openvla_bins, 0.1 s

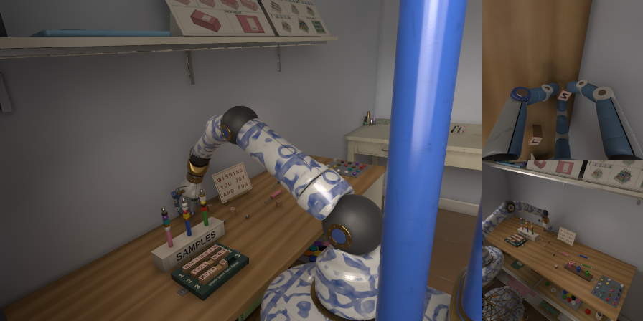R -209 197 1110, -27 86 42, -41 -50 76, 16, tips 0 -15 145, 15 7 145, -14 7 146. Base. Camera 546, -9 -94 -32

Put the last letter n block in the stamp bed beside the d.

128 128 128 128 128 128 1 128 128 128 128 128 128 128 128 128 128 128 128
